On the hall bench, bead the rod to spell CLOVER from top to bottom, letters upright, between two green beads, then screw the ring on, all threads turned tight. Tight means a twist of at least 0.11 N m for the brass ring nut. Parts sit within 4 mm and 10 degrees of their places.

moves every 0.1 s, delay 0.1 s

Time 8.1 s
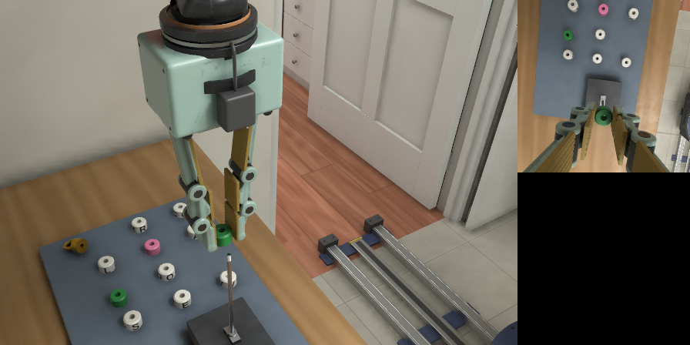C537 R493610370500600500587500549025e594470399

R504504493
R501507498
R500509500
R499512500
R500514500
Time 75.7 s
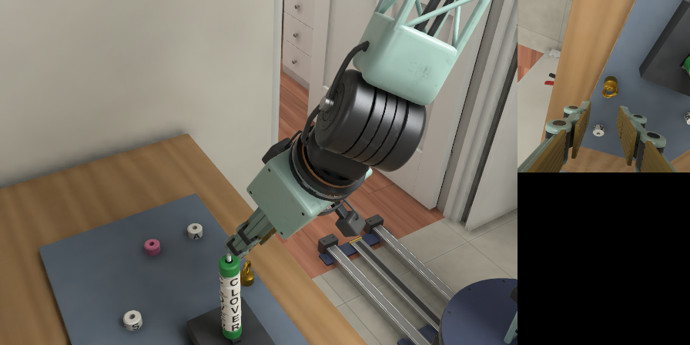C537 R501644401466587536427500432041e586472403

R499502502487514490500
R500503502485515490500
R500503502484516490500
R499503502484516491500
R500504501484516492500
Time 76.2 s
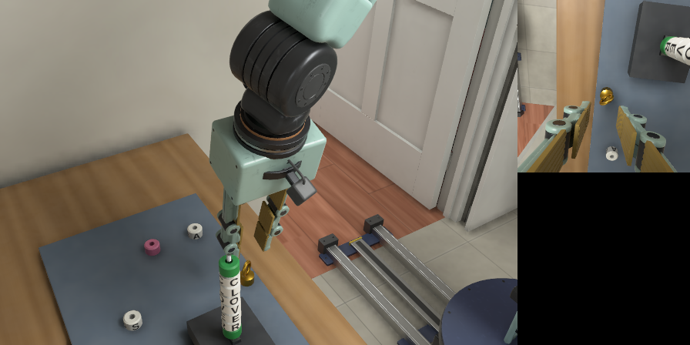C537 R500645400492598516409499458041e577473418

R500503501484515493500
R500503502488510495500
R501502502
R502502501498501499500
hold
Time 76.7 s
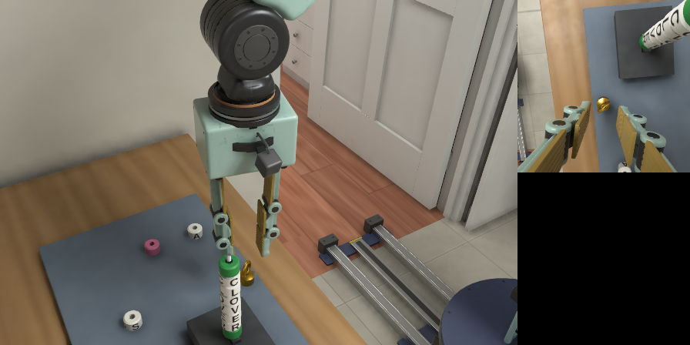C537 R499646400500600500404500472041e574473427

hold
R501500500
hold
R501500500
R502500500
hold
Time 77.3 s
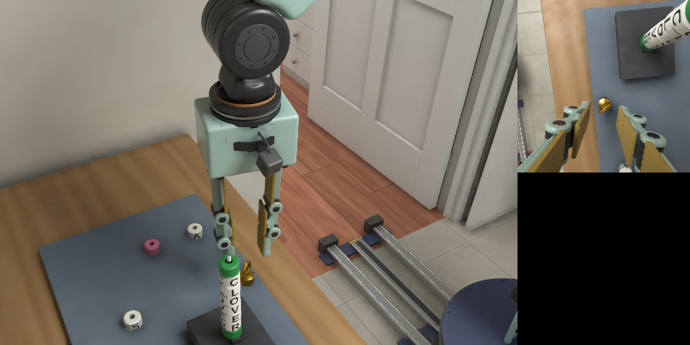C537 R500646401500600500404500472041e574473427

hold
hold
R500502499500507500500
R499505499500513500500
R499509499500511500500
R500513500500506500500
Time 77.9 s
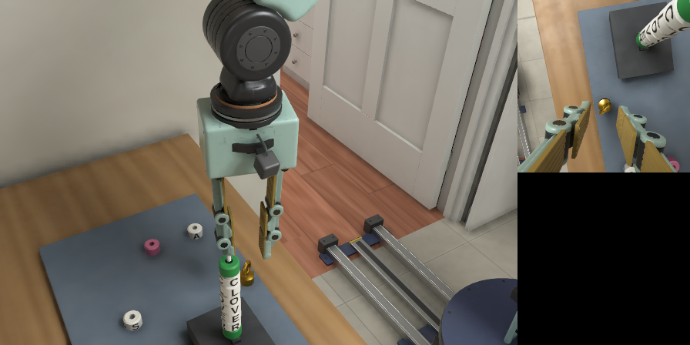C537 R499647400500600500401500483041e573474426

R500519500500503500500
R500524500
R500525500
R500520500
R500512500
